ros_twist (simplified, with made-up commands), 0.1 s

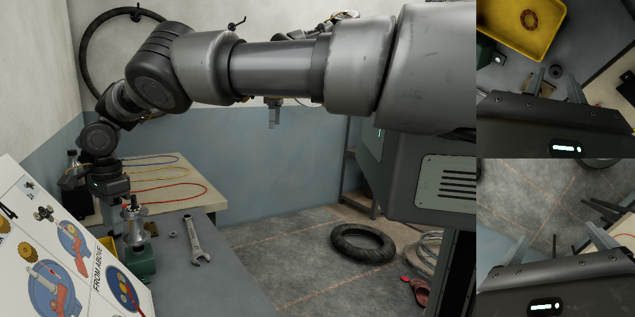R 396 -495 1008, 0 0 -100, 0 100 0, 110. L 672 98 833, 0 0 -100, 91 -41 0, 43. Camera 231 547 1146, 28 -92 -26, -96 -29 1

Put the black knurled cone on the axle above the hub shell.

right_twist: {linear: {x: 0.000, y: 0.000, z: 0.000}, angular: {x: 0.00, y: 0.00, z: 0.00}}
right_gripper: {position: 0.110}
left_twist: {linear: {x: 0.005, y: 0.000, z: -0.040}, angular: {x: 0.00, y: 0.00, z: 0.00}}
left_gripper: {position: 0.043}
